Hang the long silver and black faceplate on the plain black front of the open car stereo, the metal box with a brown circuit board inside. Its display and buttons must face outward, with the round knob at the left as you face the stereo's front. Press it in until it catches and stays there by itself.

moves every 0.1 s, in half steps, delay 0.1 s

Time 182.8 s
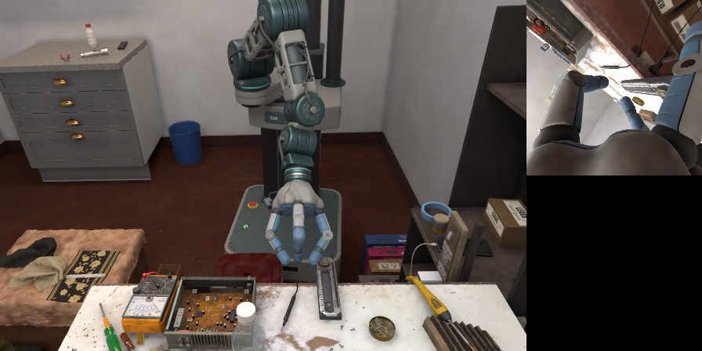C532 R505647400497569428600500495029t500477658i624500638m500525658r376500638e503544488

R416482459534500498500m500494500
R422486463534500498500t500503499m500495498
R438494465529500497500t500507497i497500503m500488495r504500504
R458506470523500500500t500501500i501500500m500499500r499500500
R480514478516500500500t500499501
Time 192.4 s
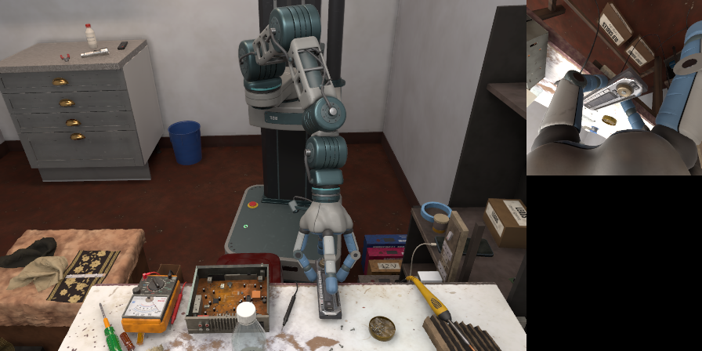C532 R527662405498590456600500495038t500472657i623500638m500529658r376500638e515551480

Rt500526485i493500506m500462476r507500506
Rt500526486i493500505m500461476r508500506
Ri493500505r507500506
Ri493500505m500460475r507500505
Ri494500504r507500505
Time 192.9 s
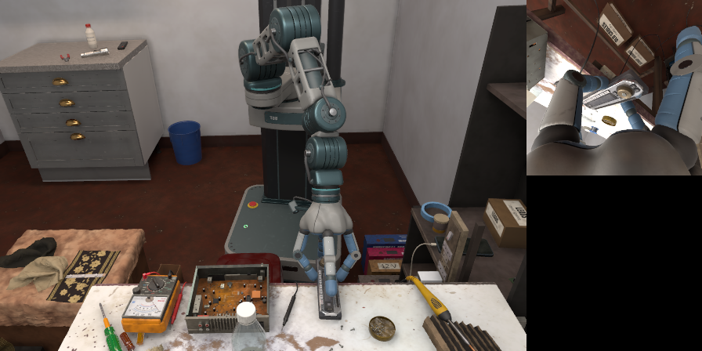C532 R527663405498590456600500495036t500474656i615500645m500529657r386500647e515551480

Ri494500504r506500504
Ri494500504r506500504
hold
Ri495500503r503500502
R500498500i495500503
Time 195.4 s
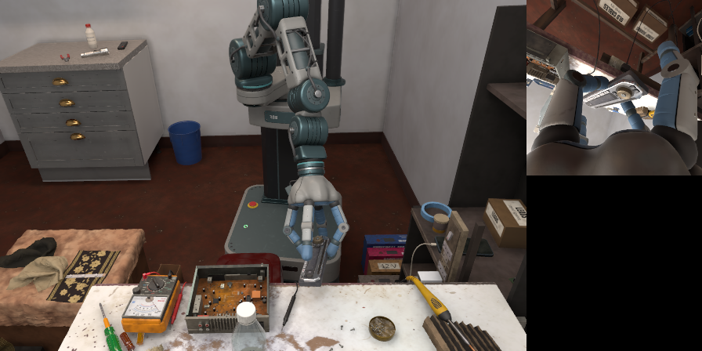C532 R521651413503576435594475476036t500474656i597500656m500529657r402500656e508539492

R481488528477522480500
R481490531475522479500
R481490531475522479500
R481490531477522480500
R484490528477524480500
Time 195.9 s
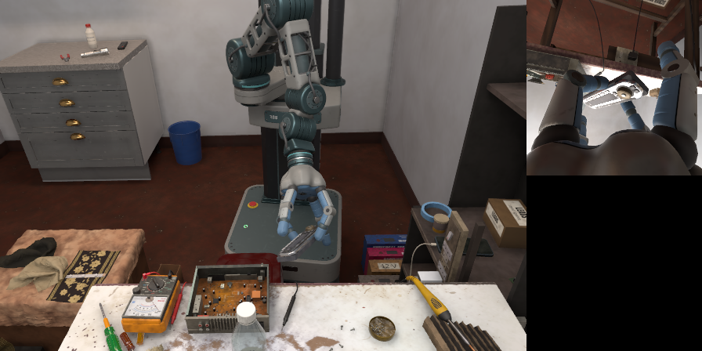C532 R516647421502560420581452466036t500474656i597500656m500529657r402500656e514542494

R483490527475524479500e557554516
R480490523475522479500e547564529
R478492520474524480500
R480496516474524480500t500524488m500460474r499500499
R480502511475524479500
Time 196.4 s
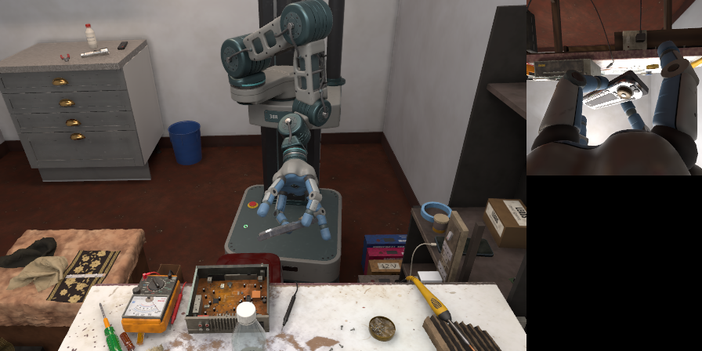C532 R511644427494542409563431464036t500474656i597500656m500529657r402500656e525557501

R475504507475524479500
R473506501475524479500r502500500
R475510497474522480500
R472512494475522479500
R472512494475522479500
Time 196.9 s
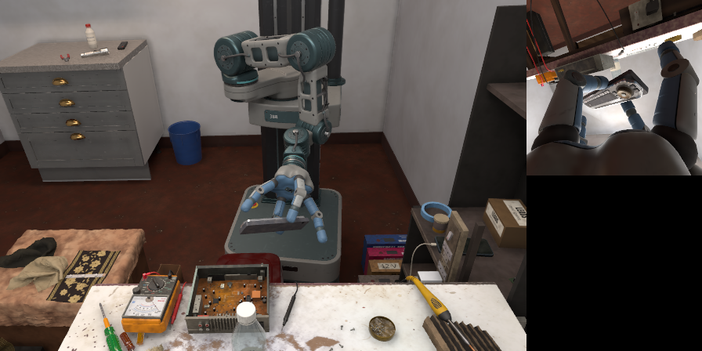C532 R505646427481523405541414471036t500474656i597500656m500529657r403500655e526574506

R473512491475522479500
R474514493475522479500
R473514491477522480500
R474512493477522480500
R473512491477522480500
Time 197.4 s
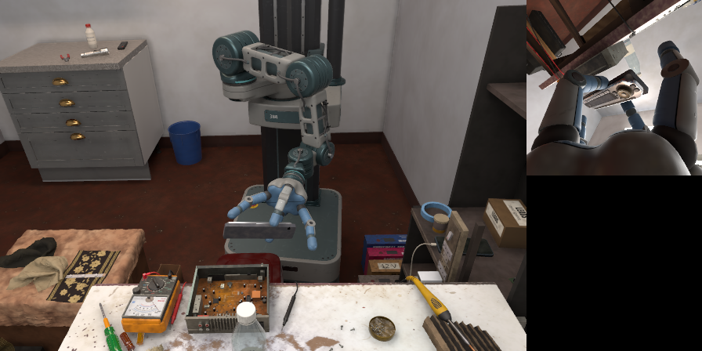C532 R497649425465508407519403485036t500474656i597500656m500529657r403500655e524591508

R473514491477522480500e443578548
R473522483481518482500e448588537
R474528474483514485500e463582509
R480536465491506492500e478564485
R484538467496502495500e487546477
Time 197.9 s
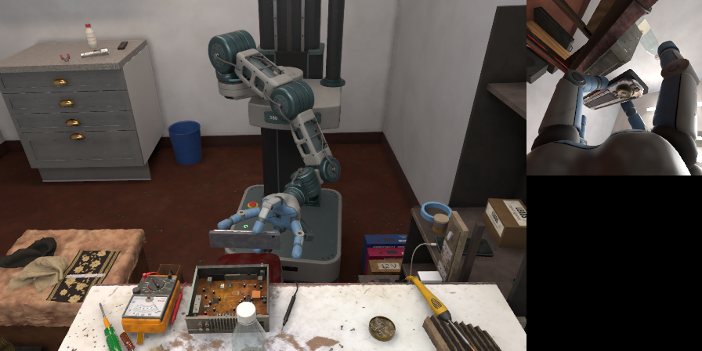C532 R489654421450498414502400501036t500474656i597500656m500529657r403500655e513611512

R488532476e494530479
R495520481e499516483
R497508490e500506487
R498504494
R500500497m500459473
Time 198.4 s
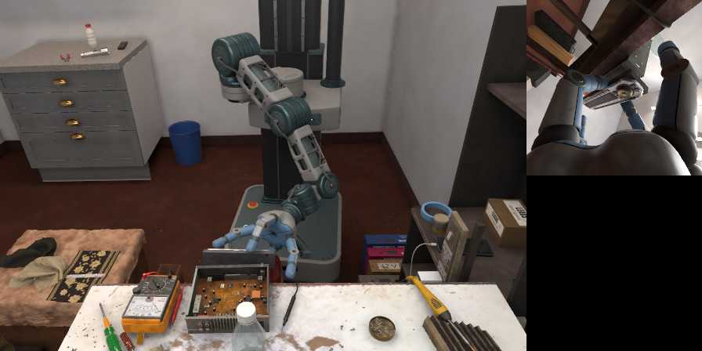C532 R487660416449498414501400502036t500474656i597500656m500529657r403500655e513615508

hold
R500500500
hold
hold
hold
R495498497501496502500
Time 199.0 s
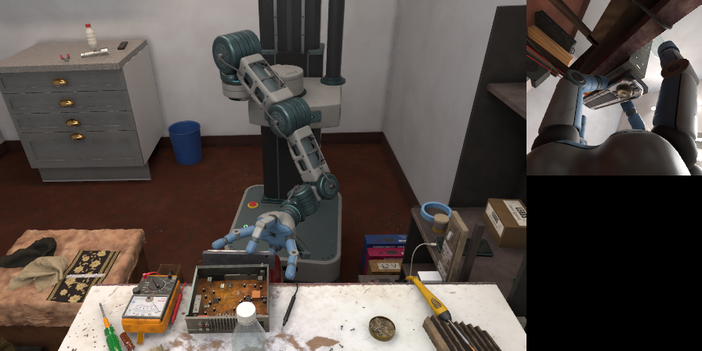C532 R487660416450498414501400501036t500474656i597500656m500528657r403500655e513616508

R490500490501494502500
R487500490501492502500
R488502489500492500500
R493500488500494500500
R496500485
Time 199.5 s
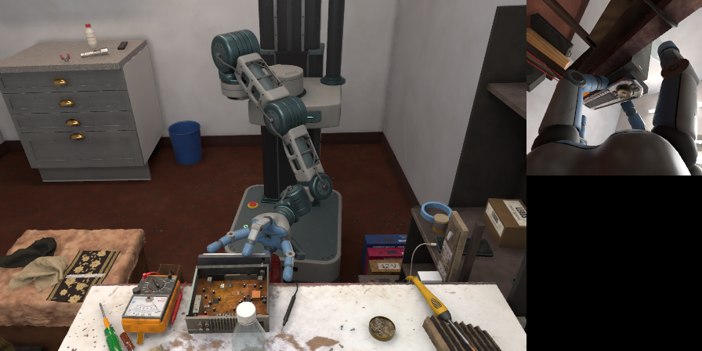C532 R484661413455498411502400501036t500474656i597500656m500528657r403500655e509614507

R500500484
R499500486
R501500489
R499500493
R501500492
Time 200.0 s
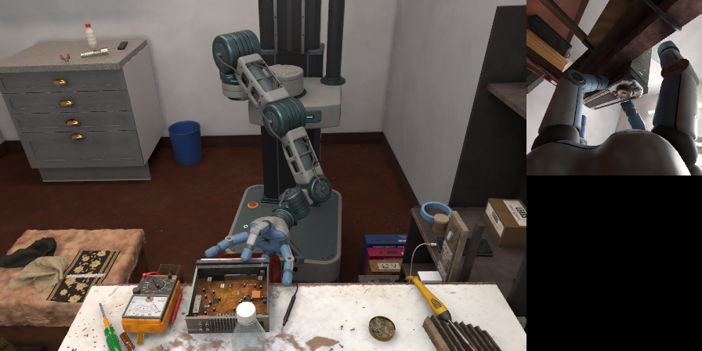C532 R484661410455498411502400501036t500474656i597500656m500528657r403500655e509615505

R500500487
hold
hold
R500500503
R501498507
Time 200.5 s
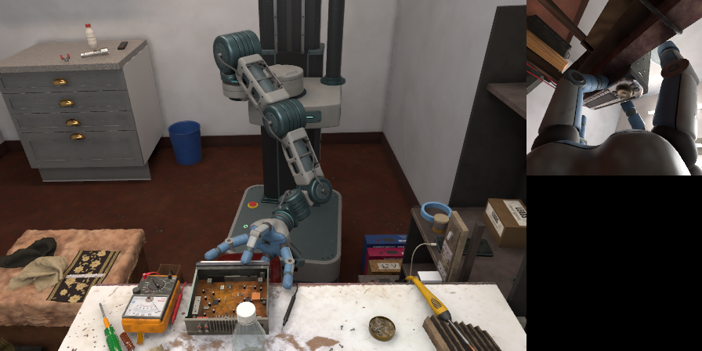C532 R484661408455499411502400501036t500474657i597500656m500528657r403500655e509615504

R500498510
R499498508
hold
hold
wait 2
R502502499502502499500
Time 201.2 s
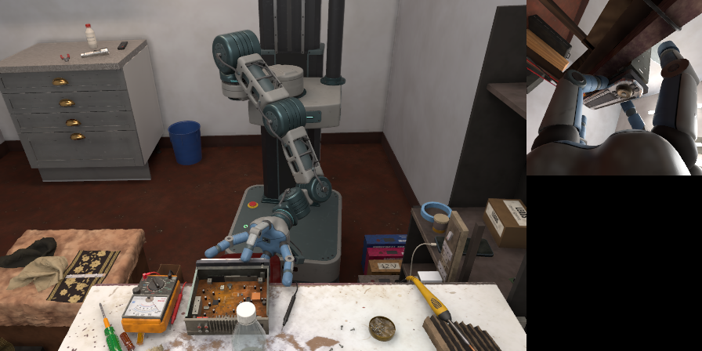C532 R484661410455499411502400501036t500474657i597500656m500528657r403500655e509614505

R501502494
R500500490
R498500491
R501498494
hold
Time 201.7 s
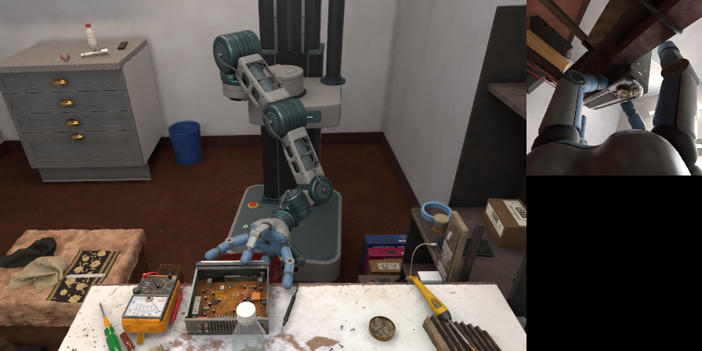C532 R484661408454499411501400500036t500474657i597500656m500528657r403500655e509614504

hold
R500500500
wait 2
Rt500512495m500477489
Rt500501500m500501500
Rt500498500m500502500
Rt500496500m500504500
Rt500490500i508500496m500508500r492500496
Rt500489500i517500491m500510500r486500493
Rt500493500i516500491m500506500r481500489
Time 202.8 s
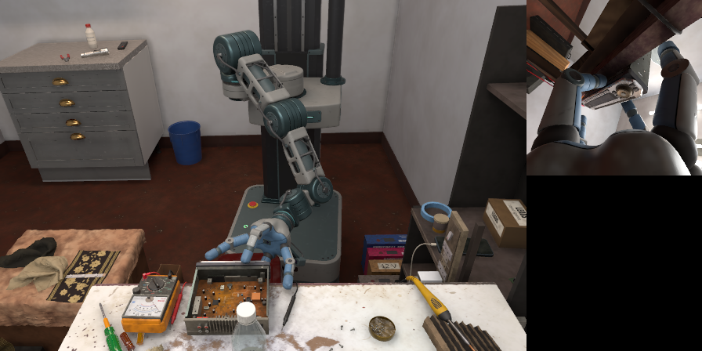C532 R485661408454499411501400500050t500466657i600500654m500535657r400500654e509614504

Ri518500488
Ri512500491r488500491
Ri510500492r490500492
R499500506503498500500i506500495
R500498516507496499500r495500496
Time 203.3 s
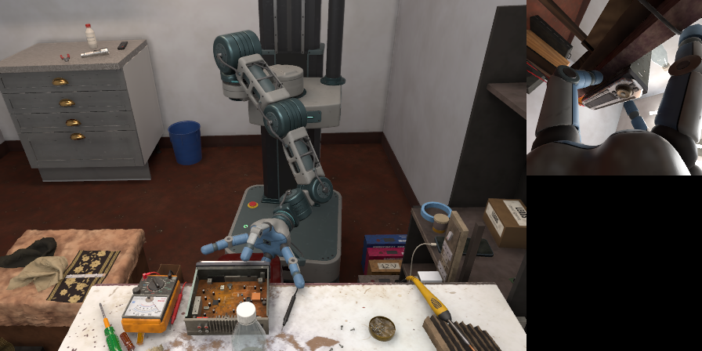C532 R485661408454500411501400500059t500461657i621500640m500539657r379500641e509614504

R500494526514496499500
R500492536523494497500
R499488534530494496500
R496482521533496497500
R495480507537496498500
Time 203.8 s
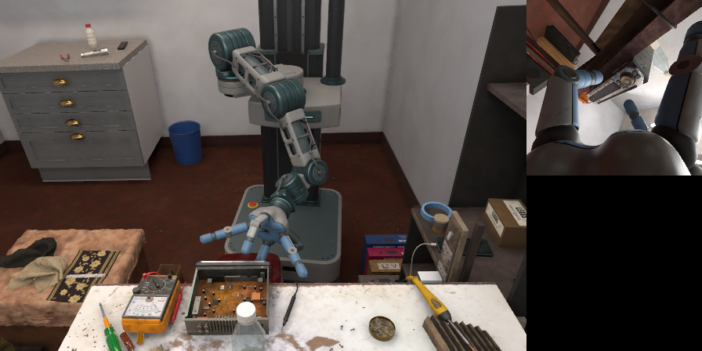C532 R485659415459517410500402482059t500461657i624500638m500539657r376500638e508593508

R496478501539496497500
R494476499540498496500e469392497
R495476497540498496500
R495476497539496497500
R496478495539496497500
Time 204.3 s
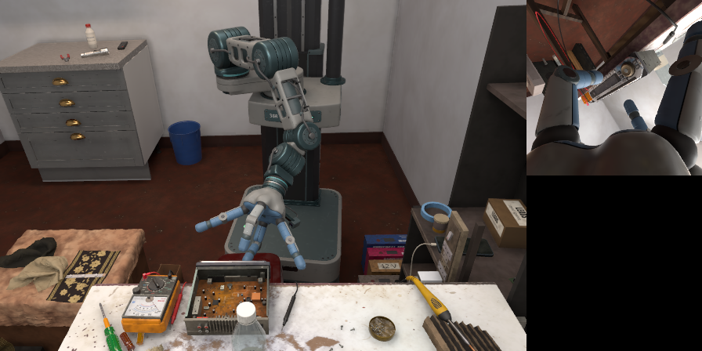C532 R483654416462547420499414450059t500461657i624500638m500539657r376500638e501567507

R495480494539498497500t500504500m500496500
R494482492539496494500
R493484485538494493500t500504500m500496500
R490488478537494491500t500504500m500496500
R490494475538494490500t500504500m500496500
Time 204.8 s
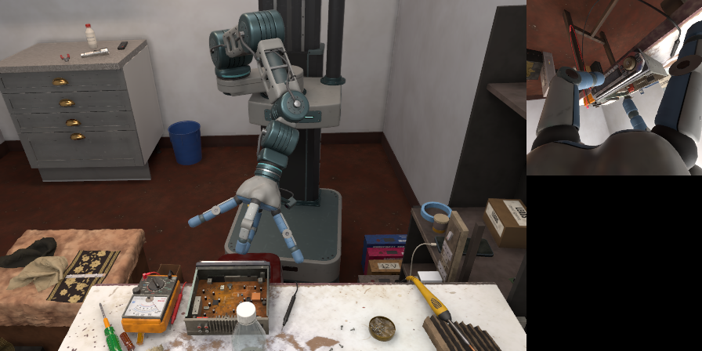C532 R482650414467572439499435424051t500465657i624500638m500535657r376500638e493555503

R487494474537494488500t500504500m500496500
R487496474534494488500t500502499m500497499
R488502476531496491500t500509497i497500503m500485495r502500502
R492514481525496493500t500503500i499500500m500495499r501500500
R494526487517498496500t500508497i497500503m500487495r503500502
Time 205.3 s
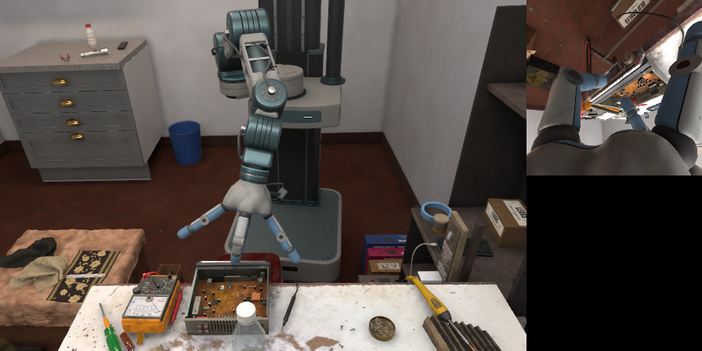C532 R479650408477590463498462408034t500473655i623500639m500526655r377500639e487555492

R494532492512500498500t500500502i502500498m500501503r499500499
R497528493507500499500t500501502
R498520497i502500498m500507504
Rt500503501m500509504
R497516502t500505500
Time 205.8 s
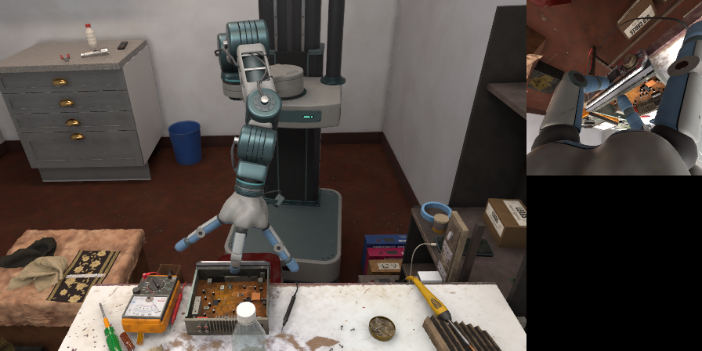C532 R479656407479593470499469405031t500475658i624500638m500525657r376500638e487560487

R500500500t500505500
Rt500505500
Rt500502499m500497499
Rt500510495i497500503m500483493r504500503
Rt500519488i493500506m500468483r507500506
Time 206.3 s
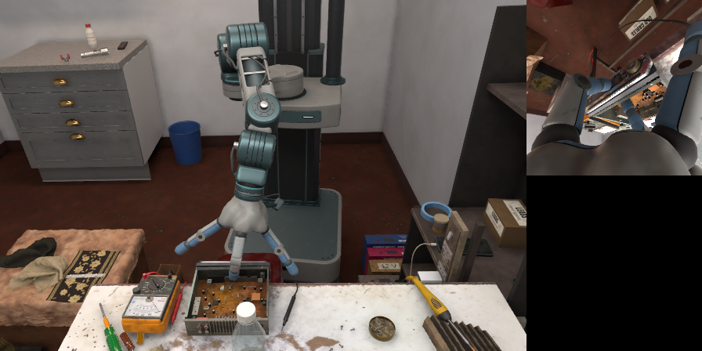C532 R478657407479593470498469405028t500480658i624500638m500527657r376500638e487560487

Rt500526483m500461474
Ri493500505r507500505
Ri493500505m500464475r507500505
Ri493500505r507500505
Ri493500505r507500505
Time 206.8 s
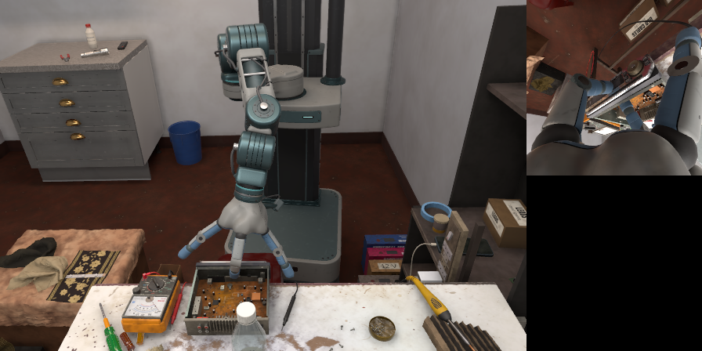C532 R478658407479593471498470405017t500485654i614500646m500521655r386500646e487560487

Ri493500505r507500505
Rt500522486i493500504r507500504
Ri493500504r507500504
Ri493500504r508500504
Ri493500504r507500504
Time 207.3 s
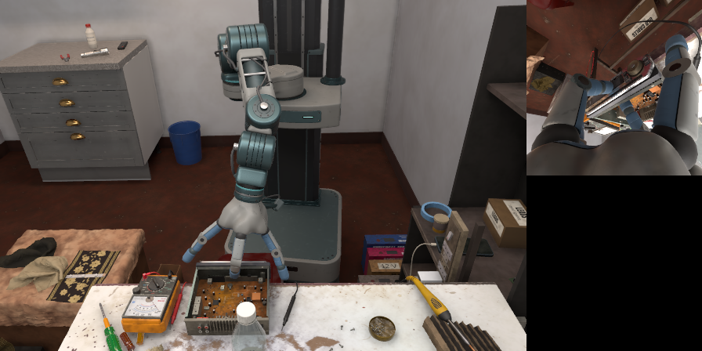C532 R478658407479593471498470405017t500485654i604500652m500521655r396500652e487560487

Ri494500503r506500503
hold
Rt500522487
hold
hold
Rm500464474
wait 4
